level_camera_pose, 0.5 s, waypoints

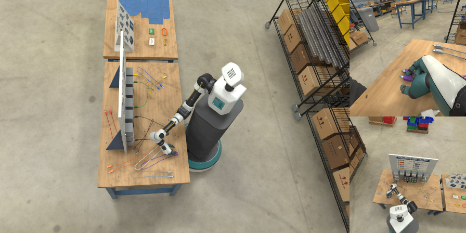R 230 1942 685, 67 72 20, 29 0 -96, 16, tips 15 25 124, 15 68 125, 6 44 74, -10 40 66, -21 39 60. Base. Camera 1968, 11 88 45, 99 -12 0
R558985421567572520529500404016t500500500i500500500m500500500r500500500l500500500 B500500500

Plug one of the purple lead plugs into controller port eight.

R557986423567572520529500404016r500500499
